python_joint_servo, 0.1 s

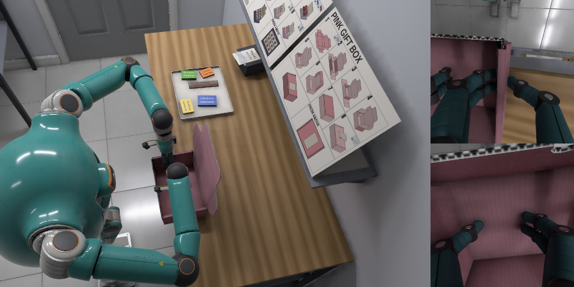R joints 85 37 -69 111 75 -92 2, 389 -23 839, 0 2 -100, 4 100 2, 59, tips 0 -39 145, 12 37 146, -12 38 147. L joints 66 60 -50 128 78 -90 -11, 369 138 863, 0 -16 -99, -3 99 -16, 12, tips 0 14 144, 12 -15 146, -12 -15 146. Torso joints 446. Base. Camera 335 -531 2120, 16 49 -86, 98 -21 7
right.servo_j([1.477, 0.654, -1.202, 1.939, 1.309, -1.597, 0.026])
right.gripper.move(0.059)
right.move_thumb(0.000, -0.039, 0.145)
right.move_index(0.012, 0.037, 0.146)
right.move_middle(-0.012, 0.038, 0.147)
left.servo_j([1.155, 1.042, -0.868, 2.233, 1.365, -1.569, -0.190])
left.gripper.move(0.012)
left.move_thumb(0.000, 0.014, 0.144)
left.move_index(0.012, -0.015, 0.146)
left.move_middle(-0.012, -0.015, 0.146)
torso.move(0.446)
base.move(0.000, 0.000, 0.000)

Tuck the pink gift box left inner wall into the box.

right.servo_j([1.445, 0.666, -1.205, 1.941, 1.284, -1.551, 0.006])
right.gripper.move(0.055)
right.move_thumb(0.000, -0.034, 0.147)
right.move_index(0.012, 0.038, 0.146)
right.move_middle(-0.012, 0.037, 0.147)
left.servo_j([1.059, 1.117, -0.788, 2.239, 1.418, -1.436, -0.288])
left.gripper.move(0.000)
left.move_thumb(0.000, -0.003, 0.134)
left.move_index(0.012, 0.001, 0.139)
left.move_middle(-0.012, 0.002, 0.139)
torso.move(0.445)
